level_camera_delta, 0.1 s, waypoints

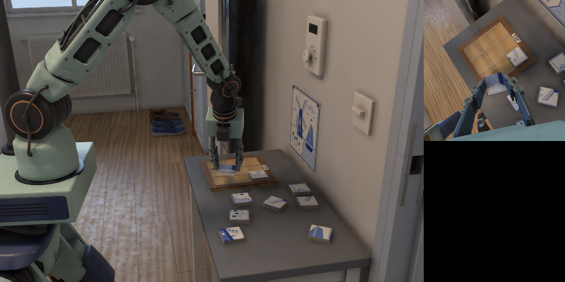R 33 548 1170, 4 94 34, 98 3 -17, 51. Base. Camera 631, -1 38 93, 100 2 0

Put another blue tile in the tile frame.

R495504510501490500491 B500500500
